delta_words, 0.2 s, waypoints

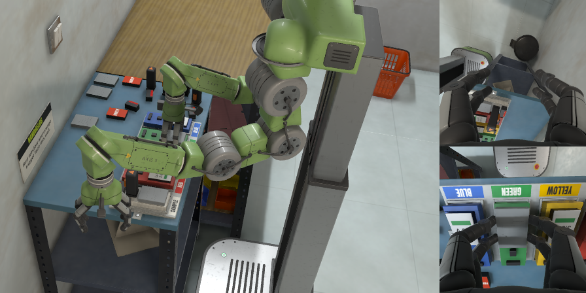R -50 1181 1343, 0 100 0, -14 0 -99, 48, tips 19 -32 146, 18 31 146, -18 31 145, -18 -33 146. L -193 1062 871, 0 100 0, -99 0 -13, 76, tips 18 46 146, 18 -46 147, -18 -46 147, -18 46 147. Base. Camera 1226, 6 67 74, 100 -9 0

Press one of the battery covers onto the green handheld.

R right 1 down 2 tipaway 0 close 15t500520495i500471491m500472492r500530491 L right 0 open 1i500499500m500499500r500500500 B500500500
